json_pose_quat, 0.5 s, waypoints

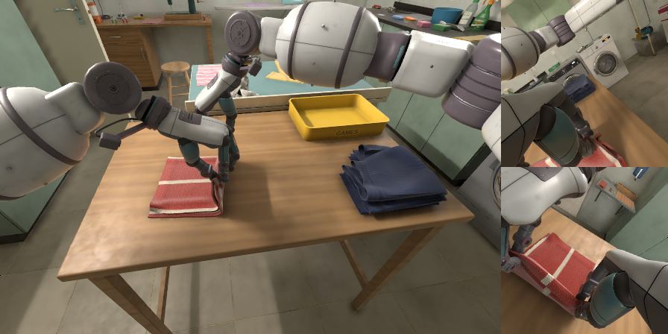R 796 -30 110, -2 -17 -98, 9 98 -18, 3, tips 23 43 154, 31 66 155, 5 66 153. L 632 -16 115, -2 -24 -97, 9 97 -24, 2, tips 20 -37 152, 30 -60 154, 6 -60 155. Base. Head -10 42. Camera 258 -15 464, 73 -13 -67, -17 -99 0
{"right": {"position": [0.796, -0.030, 0.110], "rotation": [0.006, -0.046, -0.995, 0.088], "gripper": 0.003, "thumb": [0.023, 0.043, 0.154], "index": [0.031, 0.066, 0.155], "middle": [0.005, 0.066, 0.153]}, "left": {"position": [0.632, -0.016, 0.115], "rotation": [0.004, -0.045, -0.992, 0.121], "gripper": 0.002, "thumb": [0.020, -0.037, 0.152], "index": [0.030, -0.060, 0.154], "middle": [0.006, -0.060, 0.155]}, "base": [0.000, 0.000, 0.000], "head": [-0.173, 0.731]}

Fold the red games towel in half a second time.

{"right": {"position": [0.800, 0.016, 0.106], "rotation": [0.008, -0.046, -0.987, 0.155], "gripper": 0.000, "thumb": [0.026, 0.083, 0.137], "index": [0.028, 0.039, 0.143], "middle": [0.007, 0.059, 0.149]}, "left": {"position": [0.636, 0.032, 0.110], "rotation": [0.007, -0.048, -0.980, 0.191], "gripper": 0.000, "thumb": [0.025, -0.073, 0.139], "index": [0.028, -0.037, 0.143], "middle": [0.007, -0.049, 0.148]}, "head": [-0.174, 0.731]}
